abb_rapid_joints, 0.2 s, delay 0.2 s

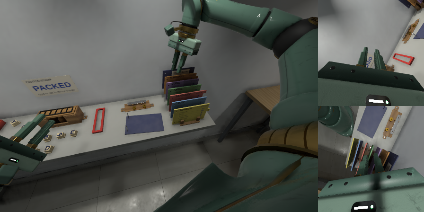R joints 120 65 -102 91 -106 113 -113, 481 -363 264, 1 22 -97, 97 23 7, 18. L joints 93 62 -115 129 107 41 50, 492 117 235, 71 -70 7, -14 -24 -96, 20. Torso joints 337. Base. Head -33 46. Camera 134 -44 514, 58 -38 -72, -55 -83 0
T_ROB_R: MoveAbsJ [120.5,64.6,-101.7,91.5,-105.8,113.5,-113.1], vmax, fine, tool0;
T_ROB_R: g_MoveTo 17.8;
T_ROB_L: MoveAbsJ [92.8,62.1,-115.0,128.6,107.4,41.4,50.1], vmax, fine, tool0;
T_ROB_L: g_MoveTo 19.8;
Set_torso [336.6];
Set_base [0.0,0.0,0.0];
Set_head [-33.5,45.8];

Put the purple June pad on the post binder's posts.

T_ROB_R: MoveAbsJ [117.2,69.0,-100.6,87.0,-105.6,110.0,-100.0], vmax, fine, tool0;
T_ROB_L: MoveAbsJ [80.4,37.1,-110.8,121.1,109.6,71.9,21.0], vmax, fine, tool0;
Set_torso [335.7];
Set_base [0.1,0.0,0.0];
